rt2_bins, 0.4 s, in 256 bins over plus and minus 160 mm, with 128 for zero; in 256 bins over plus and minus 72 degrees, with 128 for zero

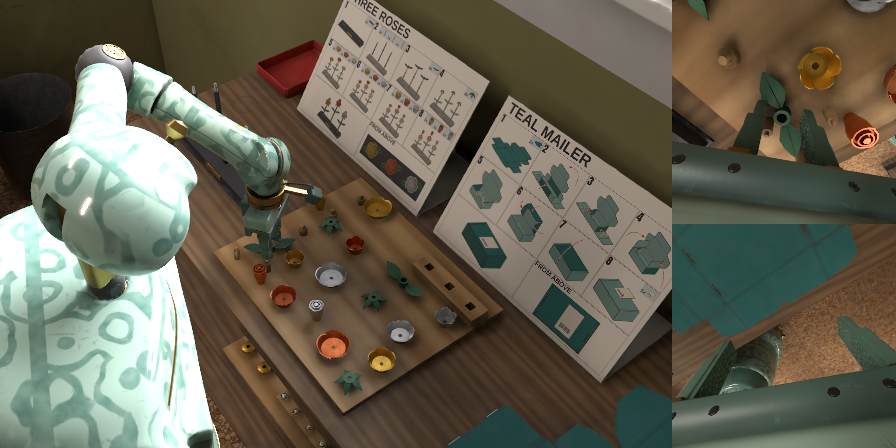R 521 -355 226, 0 0 -100, 0 -100 0, 110. L 330 412 33, 0 0 -100, -55 -83 -1, 36. Base. Camera 161 -558 1127, 20 65 -73, 95 -30 -1

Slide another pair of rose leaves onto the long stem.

0 128 128 128 128 128 128 0 128 128 128 128 128 127 253 128 128 128
